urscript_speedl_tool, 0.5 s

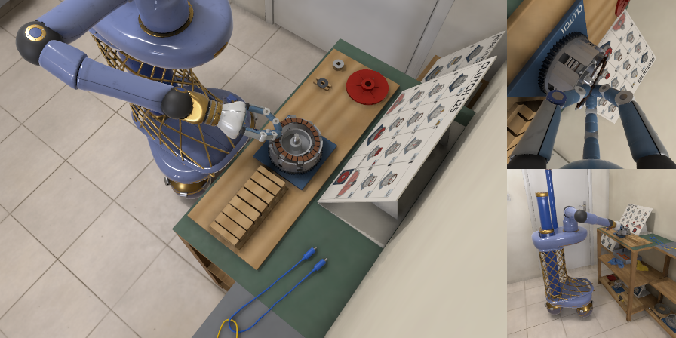R 11 918 520, 92 38 -11, 37 -93 -9, 0, tips 0 -10 147, 6 3 146, -6 3 145. Base. Camera 1838, -4 91 41, 100 5 0

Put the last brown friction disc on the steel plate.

speedl(in_tool([-0.002, -0.004, 0.004, 0.18, 0.00, 0.03]), a=5)
rq_move(255)
set_thumb([0.000, -0.030, 0.019])
set_index([0.022, 0.035, 0.025])
set_middle([-0.022, 0.033, 0.024])
set_base([0.000, 0.000, 0.000])
